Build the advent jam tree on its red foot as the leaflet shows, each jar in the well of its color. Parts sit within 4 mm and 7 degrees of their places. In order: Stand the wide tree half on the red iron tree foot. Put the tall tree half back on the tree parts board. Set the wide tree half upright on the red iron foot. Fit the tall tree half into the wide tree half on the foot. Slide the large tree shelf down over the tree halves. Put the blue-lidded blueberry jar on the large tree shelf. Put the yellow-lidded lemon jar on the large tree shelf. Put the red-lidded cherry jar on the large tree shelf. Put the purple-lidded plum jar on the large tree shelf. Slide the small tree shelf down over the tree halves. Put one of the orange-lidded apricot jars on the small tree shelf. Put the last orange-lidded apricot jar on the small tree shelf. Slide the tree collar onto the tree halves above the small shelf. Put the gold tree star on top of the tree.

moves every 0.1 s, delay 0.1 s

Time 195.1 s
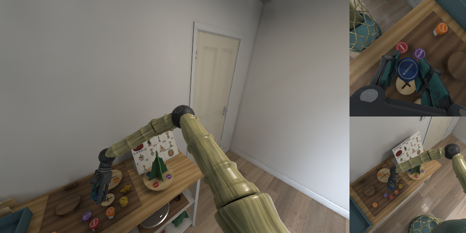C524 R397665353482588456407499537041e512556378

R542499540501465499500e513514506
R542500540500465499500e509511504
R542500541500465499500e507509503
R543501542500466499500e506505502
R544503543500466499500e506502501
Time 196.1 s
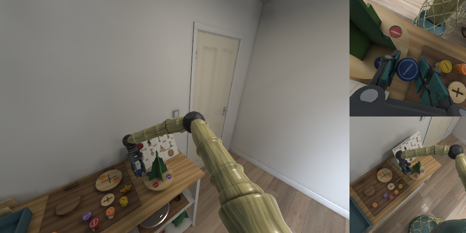C524 R442668397532588465428499431041e527566383

R522508522500494500500
R516506517
R511504511
R507503507
R504502504
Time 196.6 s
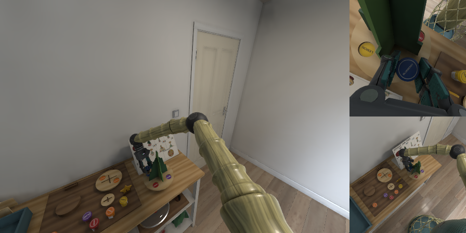C524 R451672406534588468433499425041e531568384

hold
hold
hold
R500501500
R500504500
R500508500e499508501
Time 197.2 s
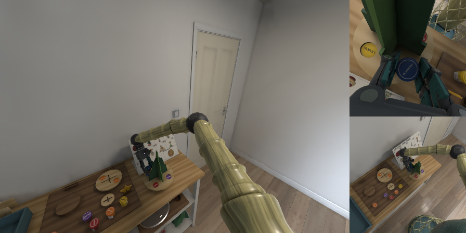C524 R452673407534588468433499425041e531568384

R500510499e498508501
R500510499e496507501
R499507500e498504500
R499505499e499503500
R500502499e500501500
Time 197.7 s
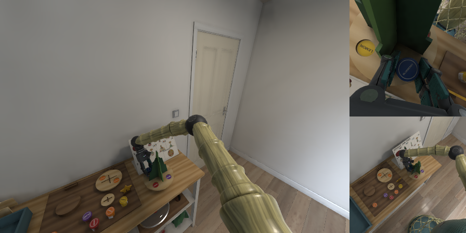C524 R452678407534588468433499425041e530571384

Re500500500
R500500500
hold
hold
R499500499500500499510
hold
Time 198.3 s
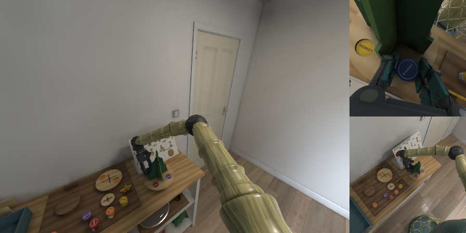C524 R452678407534588468433499425041e530571384

hold
hold
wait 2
R500499500
R499496500
R499492501
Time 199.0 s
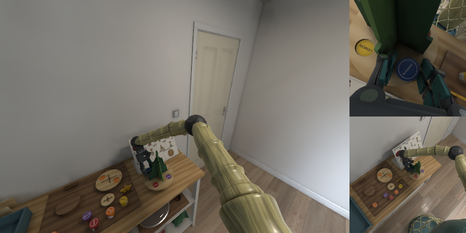C524 R452678407535588468433499425051e530571384

R497484502
R496477503e502489499
R494469504e502488499
R494467505
R494472504500499500500
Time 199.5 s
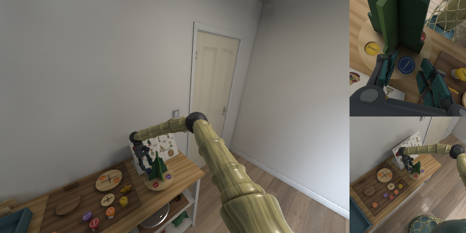C524 R450667409535588468433499425051e530567384

R495481503
R498491501
hold
hold
hold
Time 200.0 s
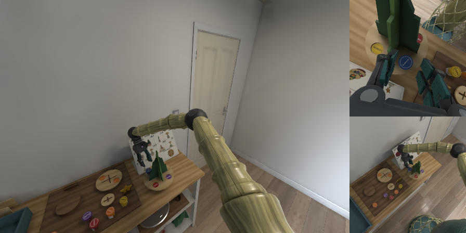C524 R448660410535588468434499425051e529562383

R498501496501500501500
R496502492503499503500
R495504487505497505500
R492506482507495508500e517495501
R489509477510492513500
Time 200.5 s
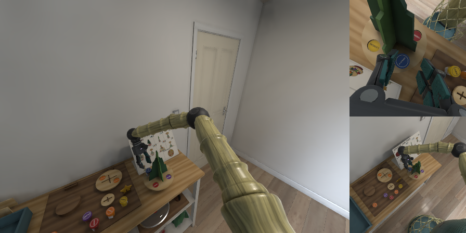C524 R447661406531592474437500423051e531561383

R488510473512490517510
R486510470513488521500
R485510468514487525500e537494500
R485511468514486527500e540503501
R484511468512486527500e537508501
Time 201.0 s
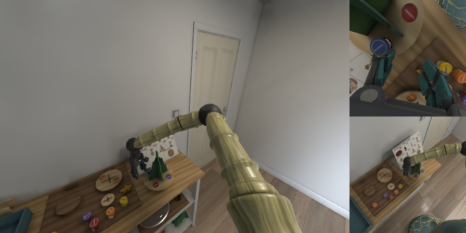C524 R439667391498600501454500411061e546556383

R484510468510487527500e534513501
R485510468508488526500e531520501
R485510466507488524500e529529502
R486511466505489521500e524537502
R487510470503493514500
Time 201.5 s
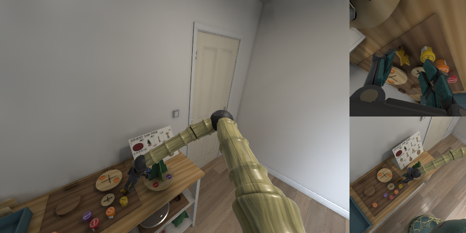C524 R431672374453588512475500403061e562565384

R488510473501497508500
R490507479
R493505485
R497503491
R498503495
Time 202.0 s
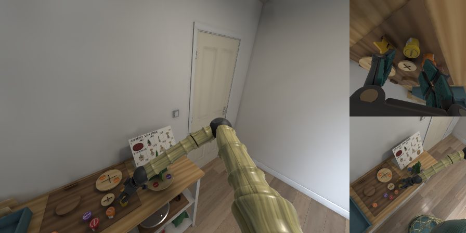C524 R426676363444582512479500402061e563576385

hold
hold
hold
hold
R499504500
R497509500
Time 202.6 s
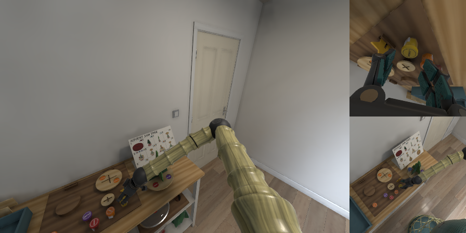C524 R426677362444582511479500402061e562577385

R494517500
R492521501
R492522502
R494519502
R495515501
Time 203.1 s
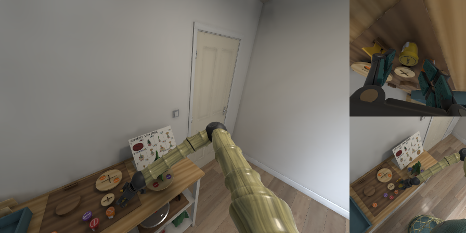C524 R423684362444582511480499402061e558583385

R496512500
R497508500
R498506500
hold
hold
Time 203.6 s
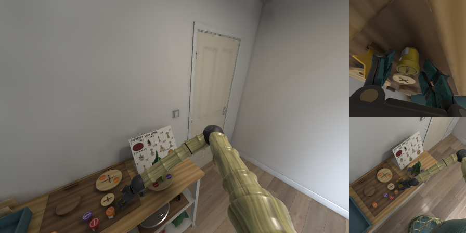C524 R421692363444582511479500402061e555588385

R499499500500499500469
hold
hold
hold
hold
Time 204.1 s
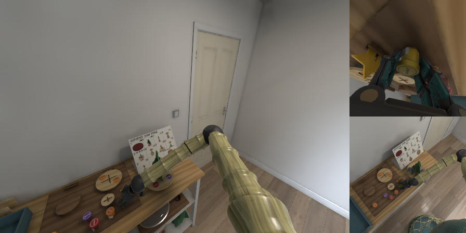C524 R420692363444582511480499402042e555587386

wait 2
R500498499
R500494499
R500487500
R500481500
R500475500
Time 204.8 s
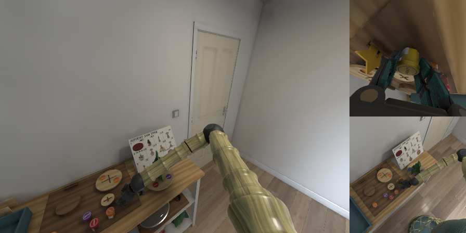C524 R420688363444582511480500402042e555586385

R500473500
R500478499
R499486500
R499493500
hold
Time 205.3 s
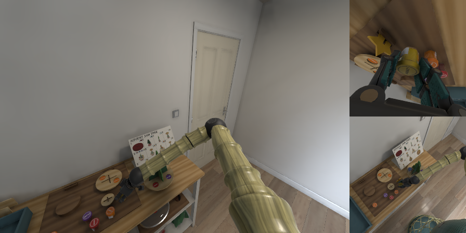C524 R420677363444582511480500402042e556577385

hold
R500500500
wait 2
R497498503
R492495507e495500500
R485491514e490496500
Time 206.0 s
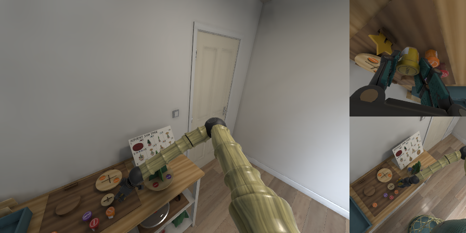C524 R419677364444582511480500402042e556576385

R480488521501499501500e486486500
R476485530501495500500e481476499
R477484535500492500500
R483486535500490500500
R490486534500490500500e494485498
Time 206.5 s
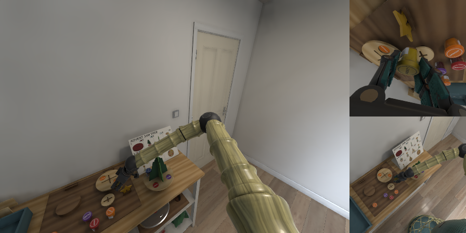C524 R410672376443582507487500401042e548568385

R497488532500490500500e504501500
R502491531500490500500e513515502
R507493532501489501500
R512496533500488501500
R519496535500485500500
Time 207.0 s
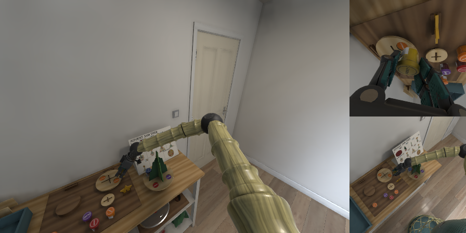C524 R409666396443582495509500400042e551570385

R525497537500484500500e524532500
R531499540500482500500
R536500542500479500500e517529498
R539500543501478501500e510526499
R542501543501478500500e504519499
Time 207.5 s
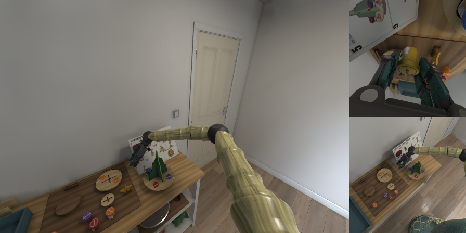C524 R425664417447582476542500409042e561585385

R547502538500479500500e503512499
R551504530500480500500e507508498
R554507516501483499500e517506497
R554509503501486499500e524503497
R548509492500491499500e532501494
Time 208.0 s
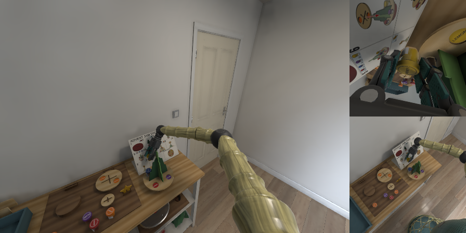C524 R452667433458581459571501429042e567593384

R540508486500496499500e533500494
R531507483e533499492
R524507483
R517505486
R512504489
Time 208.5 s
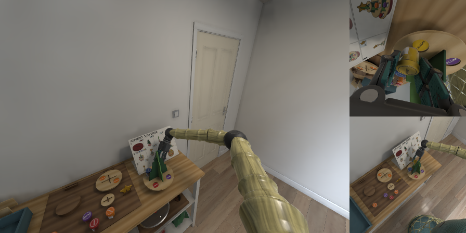C524 R470671426461582457574501433042e584593380

R507502493500499500500
R504500497
R501500498
hold
hold
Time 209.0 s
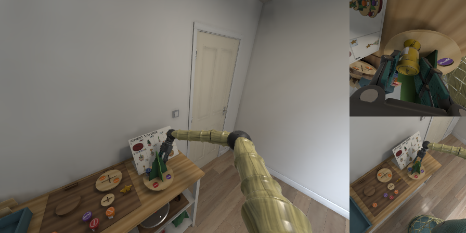C524 R474672423461582457575501434042e589593379

hold
R500501499
R500503499
R500507499
R499510500
R499511500
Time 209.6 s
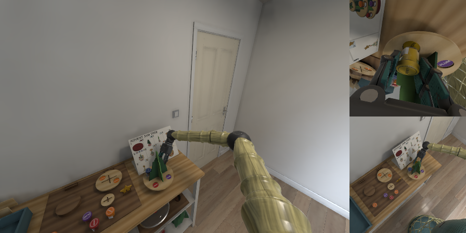C524 R474675423461582457575501434042e588593379

R499508500500500499500
R500504500
R500502499
hold
hold
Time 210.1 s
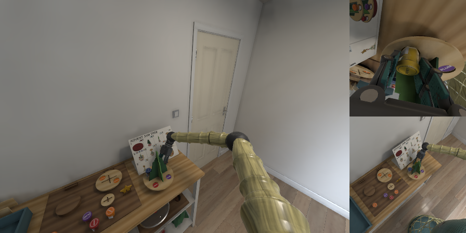C524 R473678423462582457575500434042e587595379

hold
R500500500500500500510
hold
hold
hold
hold
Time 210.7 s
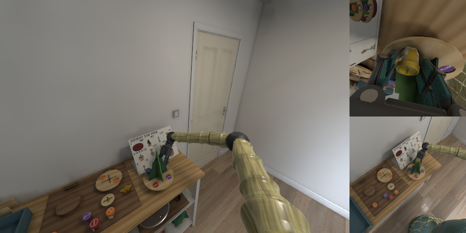C524 R474678423462582457575500434052e587595379

hold
R499497500
R500494501
R502489502e505499498
R503482503
R505474505
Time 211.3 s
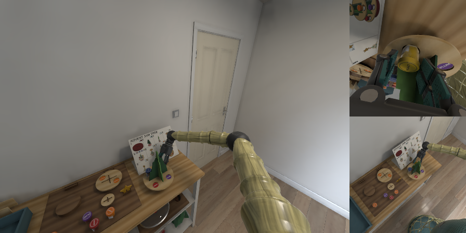C524 R474675424462582457575500434052e588594379

R506467507
R505470506
R503477504
R502487502
R501494501
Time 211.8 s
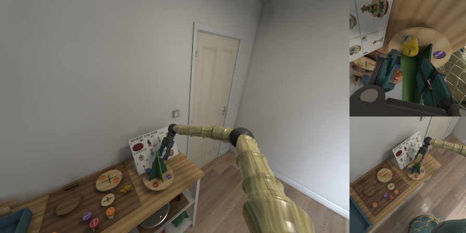C524 R477661427462582457575500434052e590588379

hold
hold
hold
R495498503e496505501
R489497507500500500510e488503504
R479495513e477500507
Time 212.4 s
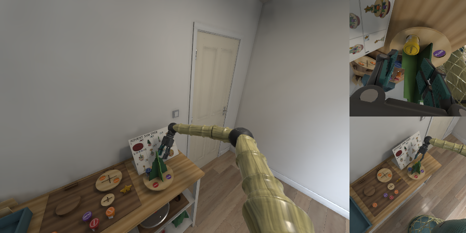C524 R476660429462582457575500434052e590588379

R468491517501498499500e462497511
R455489517504494496500e446494513
R444488513508490494500e434489513
R439490499511486493500e435484510
R439490484513484492500e441480505
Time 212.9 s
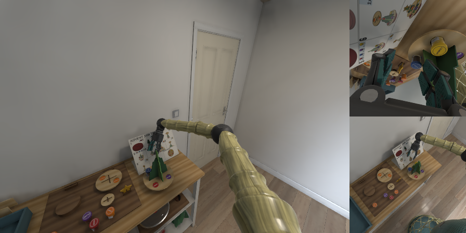C524 R454655436471586459582500443062e567586384

R444493468515483492500e453481502
R450496457517481493500e463480500
R454499450518480494500e469476498
R457499449518480495500e468476497
R458499449519479496500e467479496
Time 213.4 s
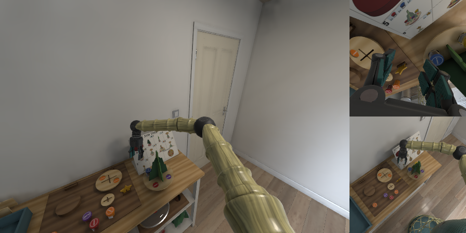C524 R426653416494598481596501474062e542575385

R459500448519479497500e466479494
R459499449519479499500e463476492
R458499448519478501500e463480491
R457498448519478503500e463483490
R457500448518479504500e462483488
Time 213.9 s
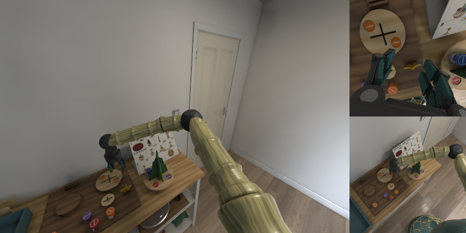C524 R404653388497599516599500514062e523563382

R460502447517480505500e462486487
R463504445516481506500e463489486
R472510442515482507500e466495487
R482516442514483507500e471501489
R495523444511485507500e479506493
